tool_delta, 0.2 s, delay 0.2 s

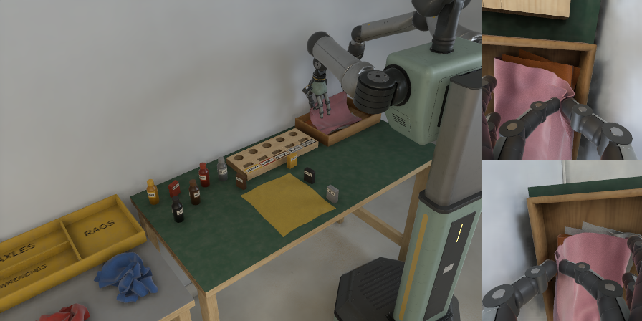R 475 948 1945, -8 99 12, 57 14 -81, 0, tips 0 -14 144, 23 78 145, 0 3 145, -23 78 145. L 294 961 1823, -9 99 12, -57 -15 81, 0, tips 0 9 146, 23 -77 145, 0 -8 148, -23 -78 145. Base. Camera 1083, -3 57 82, 100 6 0

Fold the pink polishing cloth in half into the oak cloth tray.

R500485516504500500500t500505498i500500500m500490495r500500500 L500513516496500500500t500488495i500499500m500518491r500499500 B500500500
